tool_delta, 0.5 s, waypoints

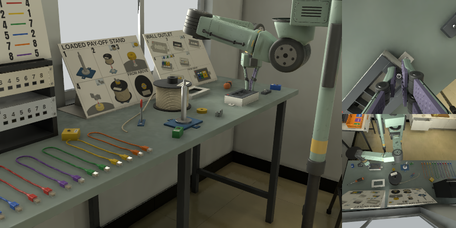R 359 410 1687, -1 100 0, 100 1 3, 8. Base. Camera 464, 0 31 95, 100 -1 0

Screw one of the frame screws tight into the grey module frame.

R499504505500501590492 B500500500
